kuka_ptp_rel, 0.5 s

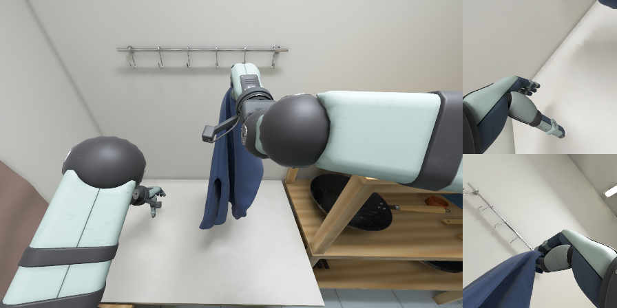R joints 157 16 70 108 61 43 -5, 534 -9 599, 91 11 -40, 40 7 92, 0, tips 12 31 105, 18 44 106, 3 44 107, -10 39 103. L joints 131 -11 -37 109 -38 12 -1, 536 299 151, -1 0 -100, -100 0 1, 81, tips 13 10 103, 18 -89 104, 3 -89 105, -11 -90 102. Torso joints 676. Base. Head 0 35. Camera 142 1 686, 81 0 -58, 0 -100 0

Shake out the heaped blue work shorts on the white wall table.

; hold
